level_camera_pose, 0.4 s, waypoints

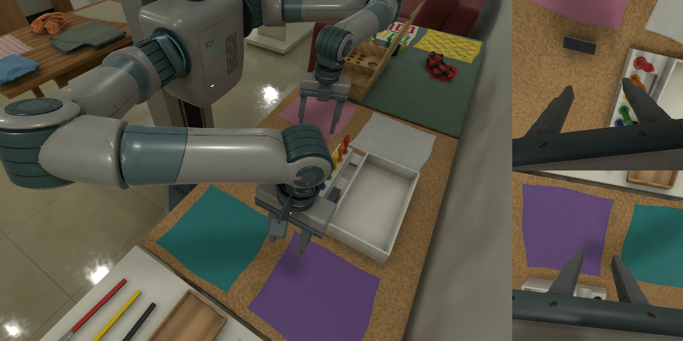R 66 543 273, 0 100 0, -84 0 54, 50. L 189 578 681, 0 100 -1, 97 0 -23, 86. Base. Camera 711, 0 76 66, 100 0 0
R516636318500600500416500554050 L547644420500600499597500477086 B500500500

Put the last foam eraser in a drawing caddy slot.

L545657439500600500583500444086
